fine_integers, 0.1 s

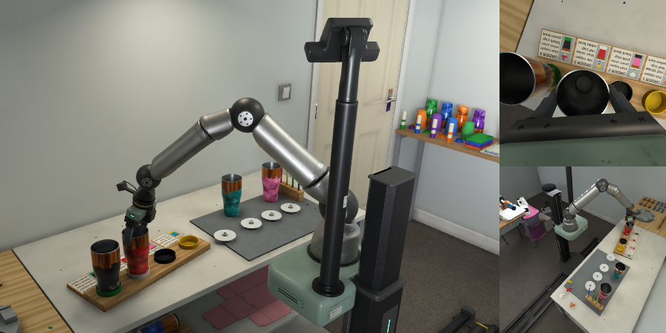R 516 422 174, 24 14 -96, 50 -87 0, 85. Base. Camera -766 1060 986, 70 -61 -38, -65 -76 2
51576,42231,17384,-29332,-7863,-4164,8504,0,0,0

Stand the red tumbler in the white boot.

51578,42232,17185,-29338,-7853,-4145,9804,-1,2,0
